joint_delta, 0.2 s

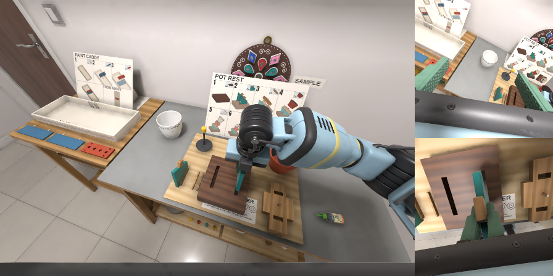R joints 92 31 -74 113 -111 102 91, 446 -111 910, 8 -3 -100, -24 -97 0, 12. L joints 54 83 31 139 -88 90 50, 363 359 1276, 86 -13 -49, -8 -99 13, 110. Torso joints 435. Base. Head 0 47. Camera 178 0 1345, 68 0 -73, 0 -100 0

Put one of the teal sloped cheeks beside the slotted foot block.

R486502494497485491517488 B500500500
